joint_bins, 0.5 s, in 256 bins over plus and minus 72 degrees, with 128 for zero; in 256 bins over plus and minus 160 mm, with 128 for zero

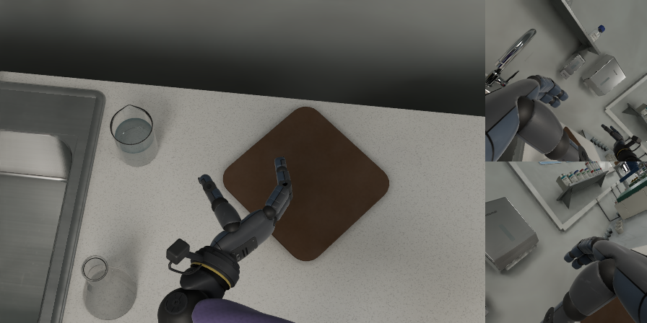R joints 7 134 18 134 -133 93 14, 509 -430 291, 96 -24 -15, -23 -97 8, 83, tips 17 -11 104, 26 92 107, 7 92 107. L joints 72 13 -12 110 78 -71 83, 511 45 314, -30 -95 0, -95 30 0, 83, tips 17 11 104, 26 -92 107, 7 -92 107. Torso joints 225. Camera 122 -275 1291, 37 -15 -92, -37 -93 0

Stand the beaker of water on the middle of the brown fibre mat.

108 124 129 118 114 96 119 255 128 128 128 128 128 128 128 128 128 128 128 128 128 128 128 128 255 128 128 128 128 128 128 128 128 128 128
